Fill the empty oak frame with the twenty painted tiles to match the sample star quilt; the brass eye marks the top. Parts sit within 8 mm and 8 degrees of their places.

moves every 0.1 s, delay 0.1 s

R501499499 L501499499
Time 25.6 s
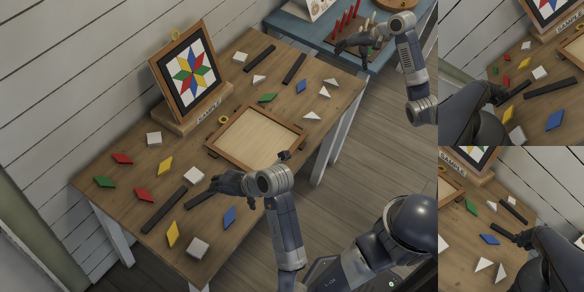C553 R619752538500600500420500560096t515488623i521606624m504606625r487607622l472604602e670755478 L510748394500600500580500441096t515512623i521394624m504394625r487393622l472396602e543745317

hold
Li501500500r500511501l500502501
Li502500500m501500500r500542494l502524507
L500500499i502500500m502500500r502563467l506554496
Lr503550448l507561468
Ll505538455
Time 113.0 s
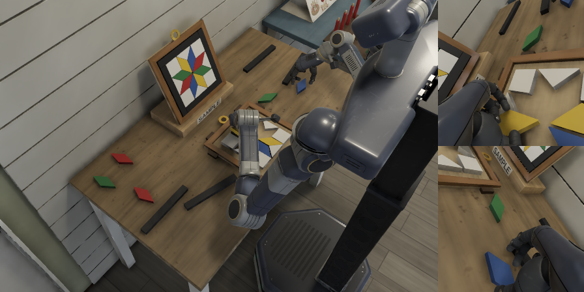C553 R584798558500600499400500507054t515503626i521594627m505549602r490540565l479539559e643772496 L521799491500600500512500401020t517478607i517430608m506455564r490457557l478459552e519764388

hold
Rt500496499i497502499m501499494
Rm500501495
Rt500504501i499496501
R500500499t500511501i500488501 L501500498501500497500
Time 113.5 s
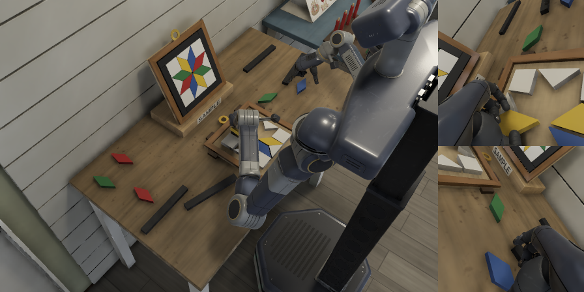C553 R584798558500600499400500507071t515488623i515605624m506543576r490540565l479539559e643772496 L521799491500600500512500401020t517478607i517430608m506455564r490457557l478459552e519764388

Rt500512501e495502499 L501501497502499493500
R500501499t500512499i500489495 L501501497502498492500
R500501499t500510493i500488487e494502498 L501501497502498492500
R501501500t500512486i501487483e493502497 L500503498
R501502499t501511484i501493489e494502497 L500504499
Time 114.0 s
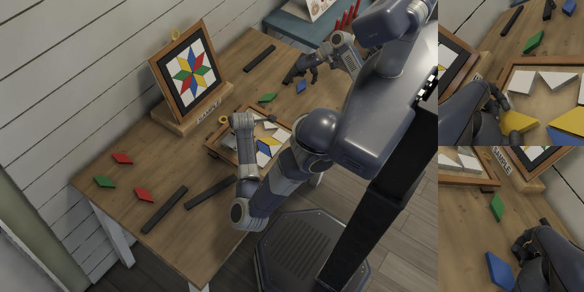C553 R584798558499600500400499507041t515507621i515582616m506544574r490540565l479539559e640773495 L522800490512599503515501401020t517478607i517430608m506455564r490457557l478459552e521765386

R501502499t500505491i500497494e495502498 L500504499
R500502499i499500500e495501498 L499503499
R500502499501500499500t499503500i500498500m500500498r500500499l500501499 L498503500
R501503500t500501499i500499499m500499500r500500501l500501500 L498503500
R501503500t501503499i501496498m500500499r500500499l500500499 L498503500
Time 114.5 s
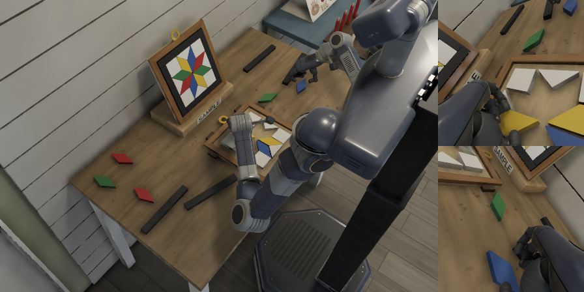C553 R584800558500600500400500507029t515516609i516577608m506544573r490540565l479539559e637774493 L521802490512599503514501401020t517478607i517430608m506455564r490457557l478459552e521765386

R500503499t501501498i500501499m500500501r500500501l500500501 L498503500
R500502499
R501502499
R501503499
R501504499
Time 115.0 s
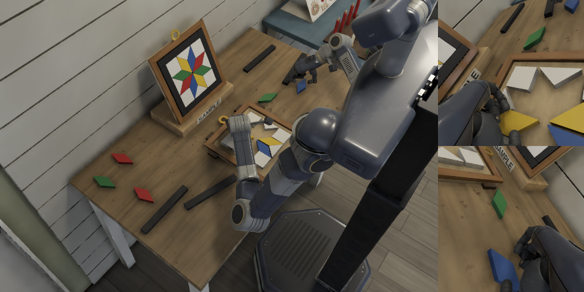C553 R584802558500600500400500507028t516517607i516577607m506544574r490540566l479539560e637774493 L520803490512599503514501401020t517478607i517430608m506455564r490457557l478459552e521765386

R501504500500501500500
R500503500
R500503499e494502497
R501504499e493502496
R500504499
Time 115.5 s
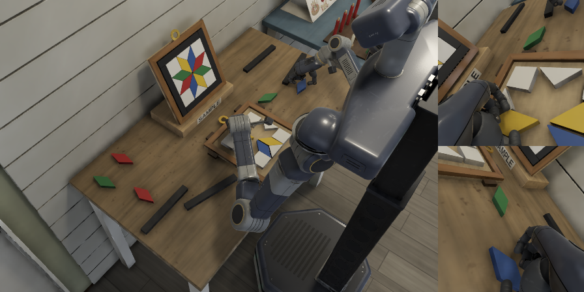C553 R584804558500600500400500508028t516517607i516577607m506544574r490540566l479539560e635775491 L521803490512599503514501401020t517478607i517430608m506455564r490457557l478459552e521765386

R500503500
R501503499
R501503499
hold
hold
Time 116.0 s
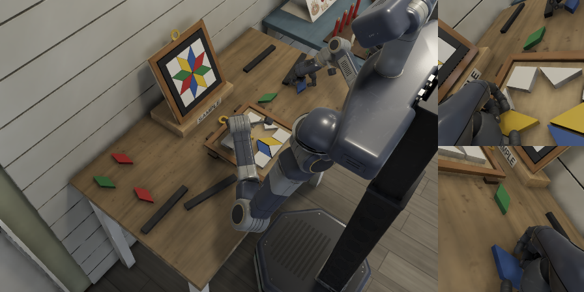C553 R584806558500600500400500508028t516517607i516577607m506544574r490540566l479539560e634775491 L520803490512599503514501401020t517478607i517430608m506455564r490457557l478459552e521765386

R500500499
hold
Rt500504500i500496501 Lt500498500i500504498
Rt500505500 Lt500499500i500501499
Ri500495500 L500499499t500501500i500499500
Ri501495500 L500498499t500502500i500497501
Rt501501500i501495500 Lt499504500i500496500
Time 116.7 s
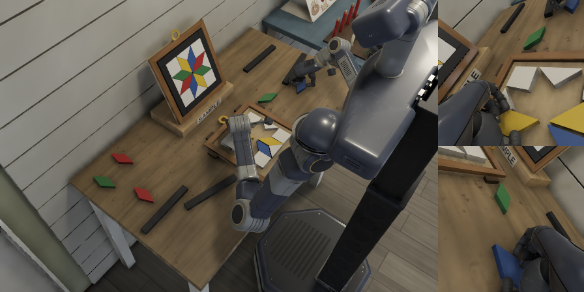C553 R584806558500600500400500508021t516522607i517572608m506544574r490540566l479539560e634775491 L520803490512599503514501401021t517478607i517429608m506455564r490457557l478459552e521765386

Ri500498500 L501498499t499505500i499494500m500501504r500502503l501502502
R501500499t500499499i500498499m500500499r500500499l500500499 L501497499m500500506r500503504l500501503
Rt499502499i500497498m500500497r500500497l500500497 L500496499t500501500m500500506r500502507l500501504
Rl501500497 L500495499500499500500m500500505
Rt500504499i501496499m500500497r500500497 L497493497500497500500m500501504
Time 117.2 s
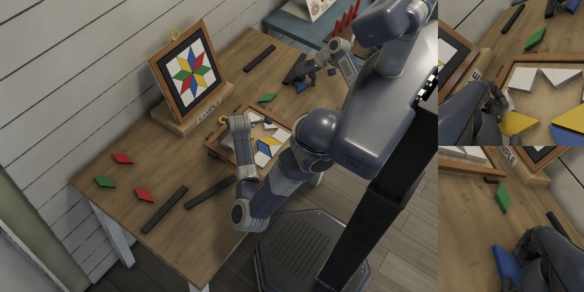C553 R584806558500600500400500508020t517521606i517570607m506544572r491540564l479539558e634775490 L520802490512599503515501401029t516483607i516423608m506456571r490460563l478460556e521765386

R500499499m500500497r500500497l501501498 L492492493499495500500i500500499r500500502l500500502
R500495499m500500497l500500498 L483492487499490500500e502500492
R500489499m500500497r499500497l500500498 L475493482498484500500e507502488
R497482495501498500500m500500497l500500498 L468496476497479501500l501501502e512503488
R492478490501496500500 L463499472497476501500e515504488
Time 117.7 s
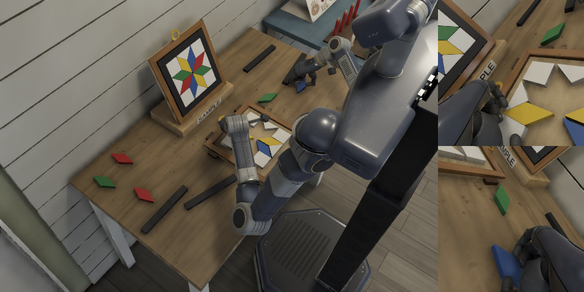C553 R584803558501600500400501507020t517522606i517571608m506544568r490540560l479540554e635775492 L511798484511599503534499406028t516483607i516423607m506457574r490460566l478460558e524766381

R485479482500492500500m500501498r500501498l500501498 L461500471497475501500
R477483474499488500500 L460500471497475501500
R470491466499485500500 L460500471497474501500
R465497461500483501500m500500499r500502499 L460500471497474501500
R463499459500481501500 L461500471497475502500e501501500
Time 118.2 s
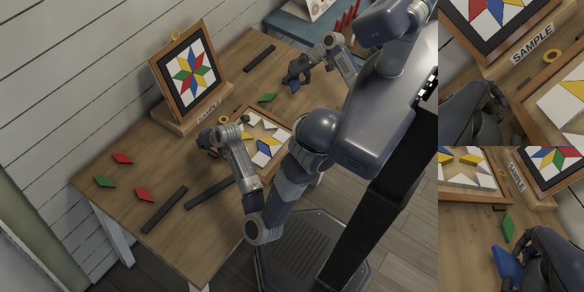C553 R572795545501600500401501486020t517522606i517571608m506545565r490541558l478541552e634775493 L489798468508600503575495433028t516483607i516423607m506457574r490460566l479461559e532768378

R463499459500481500500 L461500471497475502500e497499500
R463499459500481500500 L460500471498474501500e494498502
R463500459500482501500 L460499471498474501500e491497503
R464500458499482501500 L461499471498474502500e488496504
R464501459499481500500 L461500471498475502500e485495504
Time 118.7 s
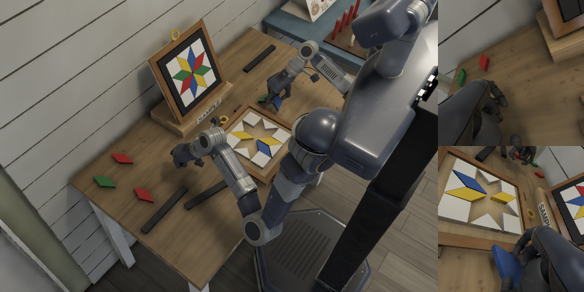C553 R551795522500600501412501452020t517522606i517571608m506545564r490543557l478541552e631773502 L466798451506600502597495477028t516483607i516423607m506457574r490460566l479461559e528767379

R463503459500481501500 L461500471498475502500e482493505
R464504460500482501500 L461501472498474502500e481491506
R468505465499485501500 L461503472499474502500e480490507
R474506472499488501500 L461505472499476502500
R482505481500491501500 L467507475499479502500
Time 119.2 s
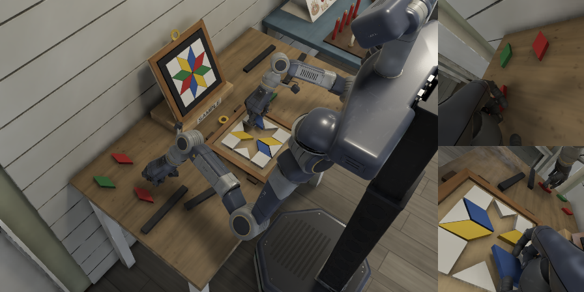C553 R531798499501600500435501424020t517522606i517571608m506545564r490543557l478541552e618768518 L442800434502600501595498531028t516483607i516423607m506457574r490460566l479461559e518762382

R490503489500495501500 L473507480499482502500
R496501495499498501500 L482505486499487501500
L490503492500492501500
R502499500500500501500 L496501496
R502499500
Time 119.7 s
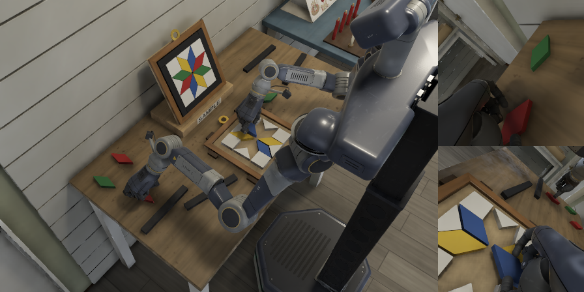C553 R528799496500600500439500421020t517522606i517571608m506545564r490543557l478541552e615767519 L432803427501600501586499550028t516483607i516423607m506457574r490460566l479461559e513760386

hold
hold
hold
hold
R501500501 L502499501
R502500501
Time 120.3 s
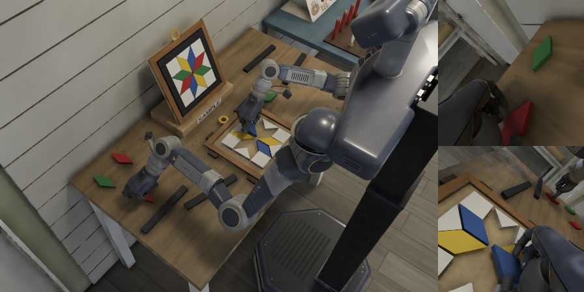C553 R528799496500600500439500421020t517522606i517571608m506545564r490543557l478541552e615767519 L432803427500600500587500550028t516483607i516423607m506457574r490460566l479461559e513760386

L502499501
hold
hold
hold
R500500501499500498500 L501500499
R499502502496500495500 L501501499
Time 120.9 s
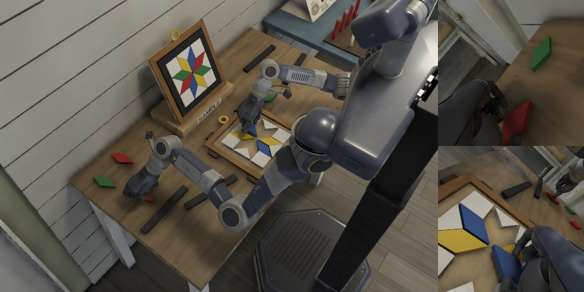C553 R528799496501600500439501421020t517522606i517571608m506545564r490543557l478541552e615766519 L433803427500600500587500550028t516483607i516423607m506457574r490460566l479461559e513760386

R499502502496500495500 L500503500
R500502501 L500503500499500500500
R501502500 L501503499
R502502500 L501503499
R502503500 L501503500
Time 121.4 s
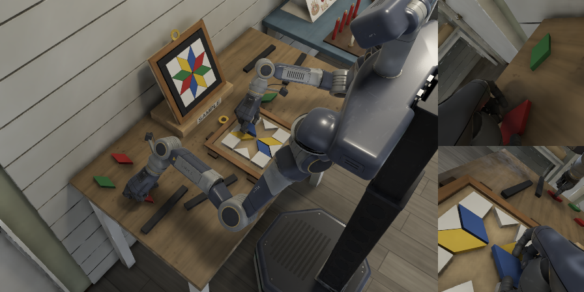C553 R528801497506600496439501421020t517522606i517571608m506545564r490543557l478541552e613765520 L432805427500600499587500550028t516483607i516423607m506457574r490460566l479461559e513760386

R500503500 L501503500
R500503501 L501502500
R500503501
R500503501
R500502500
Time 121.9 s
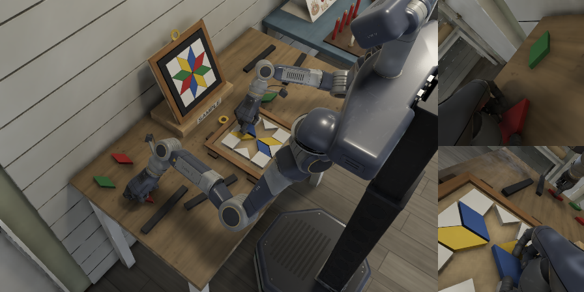C553 R527802497506600496439501421020t517522606i517571608m506545564r490543557l478541552e613765520 L432806427500600500587500550028t516483607i516423607m506457574r490460566l479461559e513760386

R500501500
R501501500
hold
hold
R501499500
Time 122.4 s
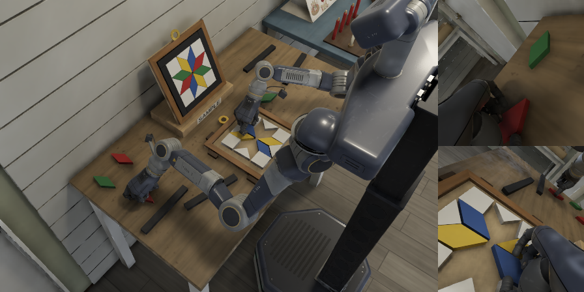C553 R527803497506600496439501421020t517522606i517571608m506545564r490543557l478541552e613766520 L432806427500600500587500550028t516483607i516423607m506457574r490460566l479461559e513760386

Rt500501499i500497499 Lt501494499i501505500
Rt499500500i500499500
R501498500t500498500i500502500 Li501505500
Rt500497500i500503500 Lt500498500i500505500
R501498500t499495500i499506500m500500501r500500501l500500501 Li500505500
R501498500m500499505r500500503l500499504 Lt500503500i500501500
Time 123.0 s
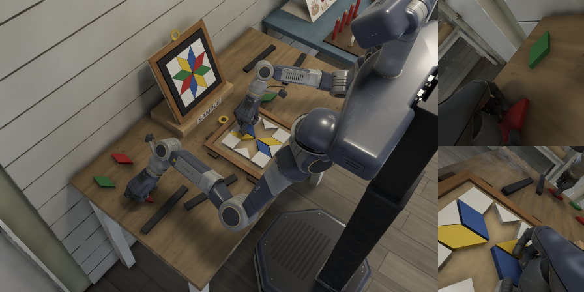C553 R527803497506600496439501421025t516519606i517574608m506545565r490543557l478541552e613765520 L432806427500600500587500550020t517478607i517430608m506457574r490460566l479461559e513760386

R501497500m500499507r500500504l500499503 Lt500499499i501502499m500500498r500499498l500499498
R501496500t500499500m500500506r500498505 Lm500500497r500500497l500500497
R503494503500499500500m500500505r500499503l500500502 Lt500496499i500504499m500500497l501500497
R505491507500497500500 Lm500500497r500500497l501500498
R509491516500492501500r500500502e501492512 L501497500m500500497r500500497l500500498
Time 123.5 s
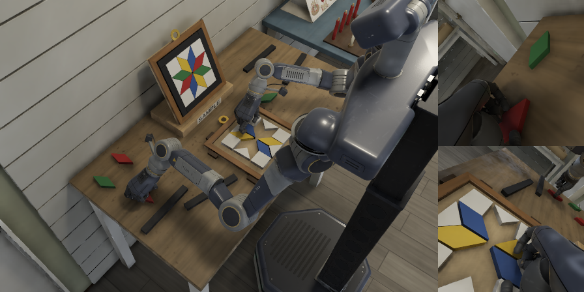C553 R528800499506600497440501420028t516517607i516577608m506543574r490541563l478540557e612765522 L432806427500600500587500550020t517478606i517430607m506457570r491460563l479461556e513760386

R515492527500486502500l501500502e502489517 L501492500m500500497l500500498
R521495538500481502500r500500502e502487519 L504485501m500500497r500500497l500500498
R525499546500477502500r500499501e500484521 L508479504500502501500e498497496
R527502550500474502500r500499501l500500501e498481523 L516478510500505500500i501505498m500499498r499499498l500499498e501499496
R527504552500473502500l500499501e496479522 L527481517500508500500e506504498
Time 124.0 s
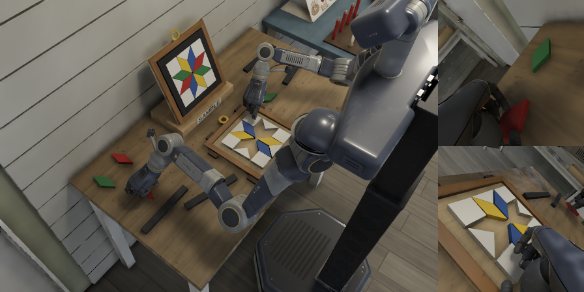C553 R538798520503600498474499403028t516517607i516577608m506543574r490540565l479540559e614757532 L436798429500600500588500547020t517478607i517430608m506456566r490460559l479460553e513760385

R525506548501476502500e495480520 L536487524500511500500e512508499
R522507541501479502500 L543493528500514500500m500500499r500498499l500499499e516511500
R517507531501484501500 L548498531500515500500e517512501
R511506519501489500500 L549500532500515500500e517511503
R506503510501494500500 L549500532500516499500e515509505
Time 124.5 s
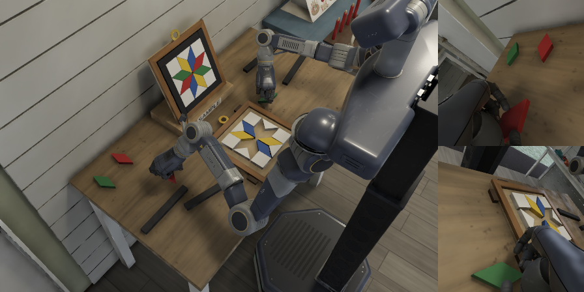C553 R548802541500600499509499400028t516517607i516577608m506543574r490540566l479539559e612749539 L459795446499600500597501523020t517478607i517430608m506456565r490458557l478459552e523766385

R503501503 L549500532500516499500e513508506
L549500532500516500500e511507507
L548500532500516500500e508505508
L548500532500516499500e505504509
L549500532500515499500e502503511
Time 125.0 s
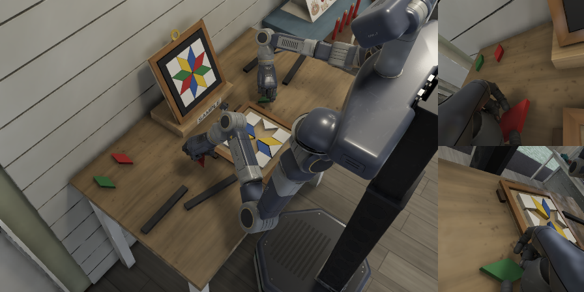C553 R549802542500600500511500401028t516517607i516577608m506543574r490540566l479539559e612748540 L486795464499600500600501492020t517478607i517430608m506456565r490458557l478459552e529769389

L549500532501515500500e499502513
L548500532501516500500e497500515
L548500531500516499500e495499519
L549500531500516500500e493498523
L548502531500515500500e492497525
